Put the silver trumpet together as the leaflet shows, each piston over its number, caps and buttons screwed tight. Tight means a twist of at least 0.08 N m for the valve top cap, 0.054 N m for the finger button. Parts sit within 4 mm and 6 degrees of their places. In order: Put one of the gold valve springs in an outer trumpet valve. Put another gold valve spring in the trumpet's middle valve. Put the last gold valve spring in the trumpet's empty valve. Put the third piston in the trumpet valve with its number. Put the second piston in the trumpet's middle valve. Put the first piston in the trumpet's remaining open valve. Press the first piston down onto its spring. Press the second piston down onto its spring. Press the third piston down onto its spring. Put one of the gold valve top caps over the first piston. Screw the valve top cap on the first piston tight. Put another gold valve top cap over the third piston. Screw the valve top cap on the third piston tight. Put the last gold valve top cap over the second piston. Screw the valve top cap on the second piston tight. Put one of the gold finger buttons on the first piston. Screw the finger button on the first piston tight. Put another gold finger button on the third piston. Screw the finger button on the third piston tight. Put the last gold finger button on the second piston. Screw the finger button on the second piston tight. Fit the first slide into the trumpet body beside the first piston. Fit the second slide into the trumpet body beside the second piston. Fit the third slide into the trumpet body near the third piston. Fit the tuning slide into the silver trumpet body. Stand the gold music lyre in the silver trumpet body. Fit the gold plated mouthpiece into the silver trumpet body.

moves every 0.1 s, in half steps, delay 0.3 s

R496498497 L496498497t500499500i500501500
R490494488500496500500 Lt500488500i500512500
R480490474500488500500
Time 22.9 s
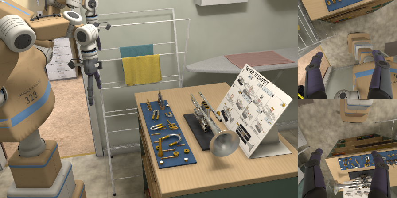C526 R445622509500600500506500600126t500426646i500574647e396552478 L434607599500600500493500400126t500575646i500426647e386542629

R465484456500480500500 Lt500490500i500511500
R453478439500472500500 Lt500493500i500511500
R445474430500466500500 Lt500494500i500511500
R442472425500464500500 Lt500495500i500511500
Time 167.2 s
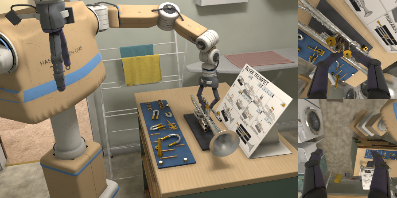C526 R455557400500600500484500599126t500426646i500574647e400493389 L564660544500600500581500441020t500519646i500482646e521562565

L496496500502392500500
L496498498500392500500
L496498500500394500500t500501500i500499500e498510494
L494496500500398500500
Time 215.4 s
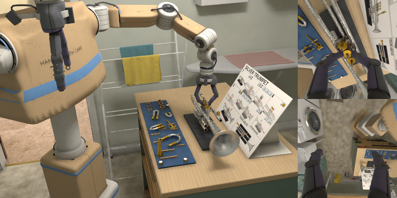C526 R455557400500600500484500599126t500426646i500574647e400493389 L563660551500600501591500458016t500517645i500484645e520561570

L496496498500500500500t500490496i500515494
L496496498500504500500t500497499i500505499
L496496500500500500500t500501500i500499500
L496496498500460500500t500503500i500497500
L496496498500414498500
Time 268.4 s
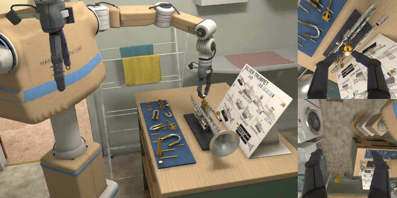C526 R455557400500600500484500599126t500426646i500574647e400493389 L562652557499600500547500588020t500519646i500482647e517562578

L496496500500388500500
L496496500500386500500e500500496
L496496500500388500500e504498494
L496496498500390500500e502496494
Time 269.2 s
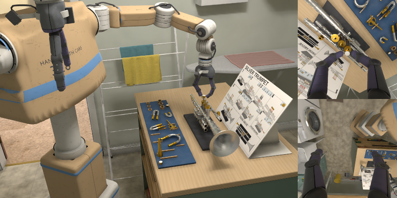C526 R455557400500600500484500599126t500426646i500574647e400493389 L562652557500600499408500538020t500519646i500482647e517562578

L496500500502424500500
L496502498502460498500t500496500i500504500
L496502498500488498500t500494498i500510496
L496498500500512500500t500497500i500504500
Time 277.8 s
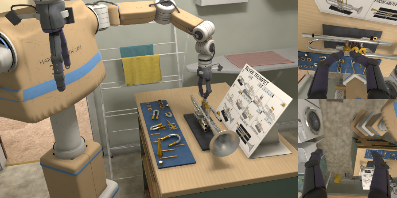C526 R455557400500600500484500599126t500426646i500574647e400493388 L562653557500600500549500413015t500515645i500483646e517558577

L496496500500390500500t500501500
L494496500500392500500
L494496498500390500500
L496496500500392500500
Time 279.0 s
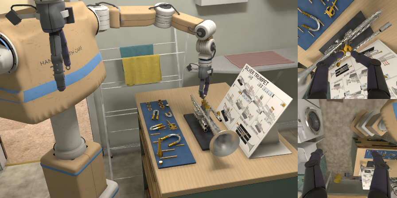C526 R455557400500600500484500599126t500426646i500574647e400493389 L562653557500600500531500595017t500517645i500483646e517562578

L496496498500392500500t500498500e502500494
L496498500500390500500
L496496500500392500500e500502496
L496496500500392500500e502494494
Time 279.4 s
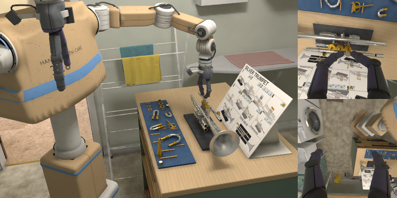C526 R455557400500600500484500599126t500426646i500574647e400493389 L561653557500600500452500588016t500516645i500483646e517563578

L498496498500390498500
L496496498500390498500t500501500e504502498
L496496500500392500500
L496496500500398500500
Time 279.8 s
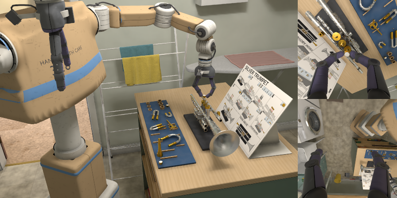C526 R455557400500600500484500599126t500426646i500574647e400493389 L562653557500600500403500525015t500515645i500483646e517562578

L496500498500428500500t500501500
L496502498500462500500t500499501i500503500
L496500498500490500500t500496499i500509497
L496496498500512500500t500487494i500522490
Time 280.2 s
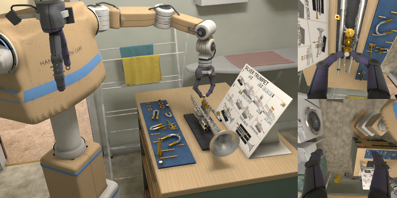C526 R455557400500600500484500599126t500426646i500574647e400493389 L562653557500600500410500457017t500516645i500483646e517564578

L494496498500550500500t500480489i500532482e506488492
L496496498500588498500t500486493i500523488
L496494498500606498500t500487494i500522490
L496494500500606500500t500486493i500522489
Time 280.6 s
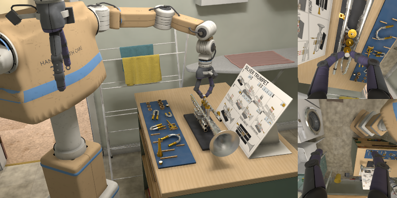C526 R455557400500600500484500599126t500426646i500574647e400493389 L562654557500600500403500476010t500513644i500487645e517564578

L496496502500608500500t500485493i500522489
L496496504500608500500t500484493i500522490
L498496506500608500500i500518491e506482488
L502496508502606500500t500487494i500515493
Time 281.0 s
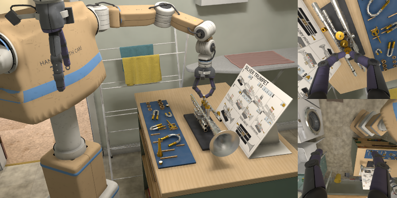C526 R454557399500600500484500599126t500426646i500574647e400493389 L561654556500600499410500543006t500513644i500490644e517561578

L506496508500608498500t500490496i500511495
L508496506500606498500t500493497i500507497
L510496504500606498500t500494498i500506498
L512494500498608498500t500497500i500503500
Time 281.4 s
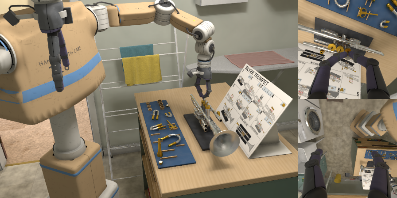C526 R454557399500600500484500599126t500426646i500574647e400493389 L560654556499600500469500595000t500510643i500495642e517558576

L512494498498608498500t500500501i500500501e502498492
L512494494498610496500t500501501i500499501e502504498
L512496492498610496500t500508503i500492503e502502498
L514496488498608496500t500510504e500500494
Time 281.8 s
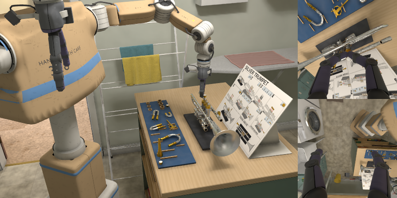C526 R454557400500600500484500599126t500426646i500574647e400493389 L559654558498600501555501584000t500507643i500494644e518556576

L514494484498610498500t500509503e506502492
L502496490500606500500t500503500e504502494
L494496498500606500500t500500499
L492494502500606498500t500497499i500501500e500500502
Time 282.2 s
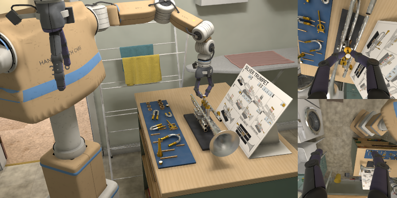C526 R455557400500600500484500599126t500426646i500574647e400493389 L562654557500600500596500528015t500517647i500485647e518557575

L494494504500608498500e500504502
L496498502500610500500
L498498500500606500500e502500494
L496496498500600500500e502506498
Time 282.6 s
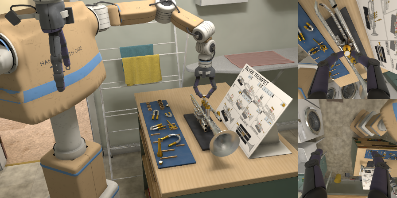C526 R454557400500600500484500599126t500426646i500574647e399493389 L561653557500600500587500451014t500516646i500485647e518556576

L496496498500564500500t500498499i500501499
L496496500500524500500i500502499
hold
Lt500499500
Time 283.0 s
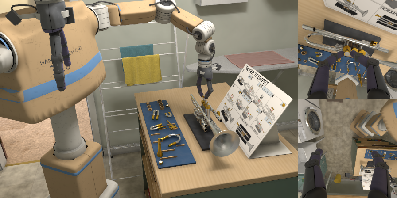C526 R455557400500600500484500599126t500426646i500574647e400493388 L562654557500600500538500408014t500515646i500485647e518556576

Lt500504500i500498499
L496496498500504500500i500497499
L496496498500508500500t500504500i500497499
Lt500501500i500498500
L496496498500494500500i500499501
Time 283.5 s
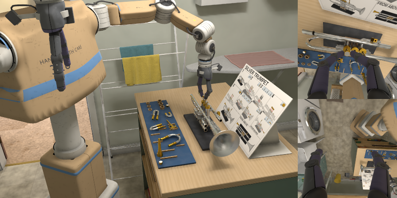C526 R455557400500600500484500599126t500426646i500574647e400493388 L561654557500600500537500407016t500517646i500484646e518556576

L496496498500456500500t500501501
L498496500500416498500
L498498500500396500500
L496498500500398500500
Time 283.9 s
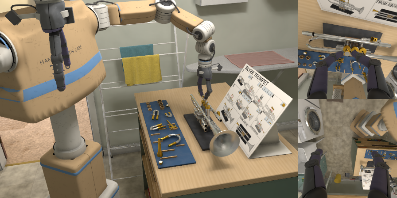C526 R455557400500600500484500599126t500426646i500574647e400493388 L561653557500600500546500411020t500518646i500481647e518557576

L494496498502438500500
L496496498502478500500
L496496498
Lt500494500i500505500
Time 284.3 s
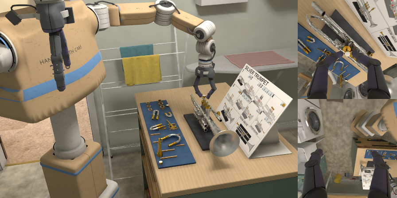C526 R455557400500600500484500599126t500426646i500574647e400493388 L562654557500600500590500457021t500519647i500481647e517560577

Lt500494499
Lt500497499i500502499
Lt500494497i500508497
Lt500491496i500512495
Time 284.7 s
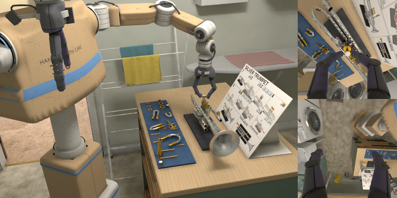C526 R455557400500600500484500599126t500426646i500574647e400493388 L561654557500600501591500458016t500516647i500484647e517560577

Lt500490496i500513495
L496496500500506500500t500488495i500515493
L496496500500542500500i500515493
L496494498500580500500t500488495i500516493
L496494498500592500500t500487495
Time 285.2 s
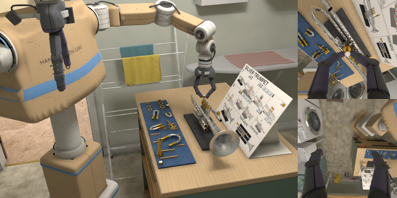C526 R455557400500600500484500599126t500426646i500574647e400493388 L562654557500600501590501457011t500514646i500487646e517560577

L496496498500586500500i500517493
L498496500500560498500i500518492
L500496502500534498500t500487494i500519491
L502496502498518498500t500488495
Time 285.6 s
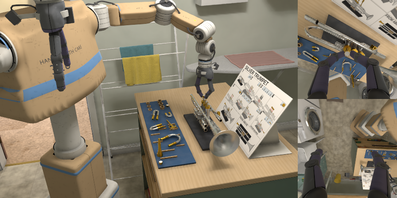C526 R454557400500600500484500599126t500426646i500574647e400493388 L561654557499600501549501413009t500513645i500487646e518558576

L502496500500508500500t500491496i500514494
L502496500500502500500t500497499i500505498
Lt500501500i500499500
L504496502500500498500t500504500i500497500
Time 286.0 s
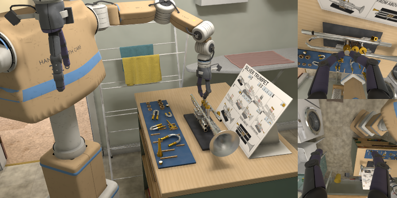C526 R454557400500600500484500599126t500426646i500574647e400493388 L561654557499600500533501406008t500512645i500487646e518557576

L502496502
hold
Lt500501501i500499501
Lt500491497i500514495
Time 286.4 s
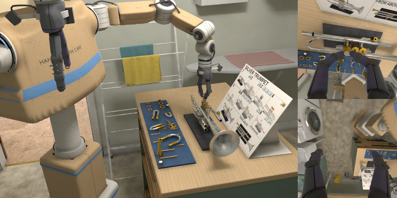C526 R455557400500600500484500599126t500426646i500574647e400493388 L562654557500600500533500406015t500515645i500484646e518557576

Lt500480491i500529486
Lt500474486i500537477
L496496498500498500500t500478488i500532481
L496496498500494500500t500480490i500530484
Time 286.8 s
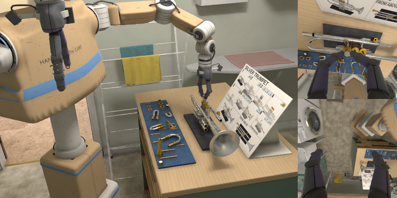C526 R455557400500600500484500599126t500426646i500574647e400493388 L562654557500600500533500406010t500513645i500486645e518557576

L496496498500490500500t500482492i500527486
L496496498500486500500t500483492i500526487
L496496500500486500500t500484493i500525488
Lt500485493i500523489
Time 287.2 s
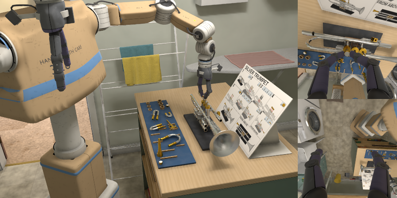C526 R455557400500600500484500599126t500426646i500574647e400493388 L561654557500600500537500407009t500513645i500487645e518557576

Li500522490
Lt500486494i500521490
Li500520491
Lt500490496i500515494
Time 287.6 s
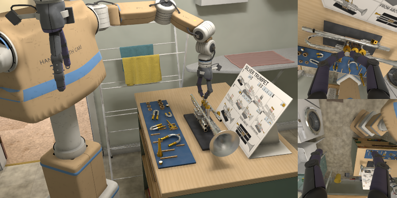C526 R455557400500600500484500599126t500426646i500574647e400493388 L561654557500600500542500409010t500513645i500487645e518558576

Lt500496498i500505498
Lt500501500i500499500
Lt500503500i500497500
Li500497500
hold
L498494498t500501500i500499500
L498478498
L496462500500496498500t500502500i500498500
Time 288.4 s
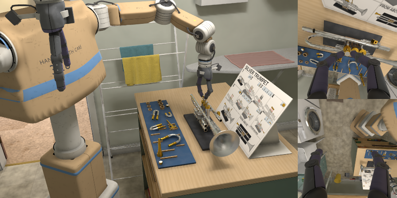C526 R455557400500600500484500599126t500426646i500574647e400493388 L561654557500600500543500409016t500516645i500483646e518558576

L488462508500476498500t500503501
L482472516500456500500i500498501
L474486528500446502500
L469498539500442502500t500501500
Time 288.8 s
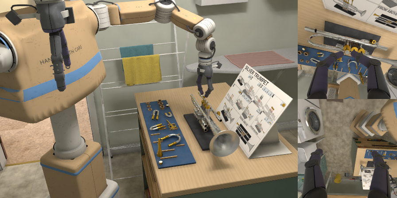C526 R455557400500600500484500599126t500426646i500574647e400493388 L561649557501600500545500411019t500518645i500482646e516555579

L465508543500442500500i500499500
L463514547500444500500
L459518551500444500500
L457520553500442500500
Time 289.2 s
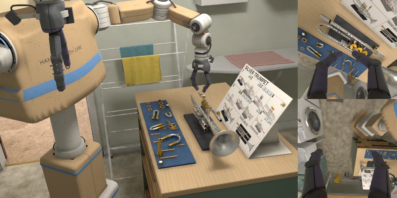C526 R455557400500600500484500599126t500426646i500574647e400493388 L556648565500600500580500440023t500520646i500480647e512556588

L457524555500444500500
L459524555500444500500
L457528557500444500500
L455530555500444500500
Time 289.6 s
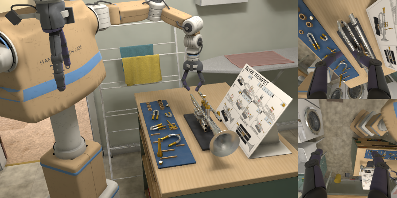C526 R455557400500600500484500599126t500426646i500574647e400493388 L548652575500600500596500474024t500520646i500480647e505559598

L453532557500444500500
L457530557500444500500
L457532557500444500500
L457532553500444500500
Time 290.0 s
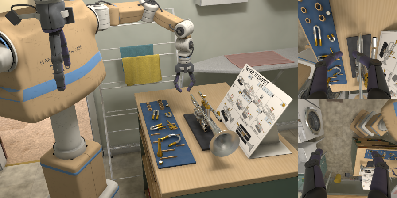C526 R455557400500600500484500599126t500426646i500574647e400493388 L539659588500600500599500516024t500520646i500480647e496561607

L459534553500444500500
L461534553502444500500
L461536549500444500500
L463536545500444500500
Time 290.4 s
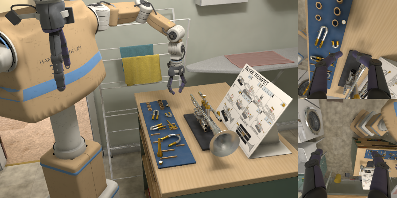C526 R455557400500600500484500599126t500426646i500574647e400493388 L530668601499600500581501559024t500520646i500480647e490562611

L469536539500444498500
L475536532500446498500
L482526518500460500500
L490518508502472500500
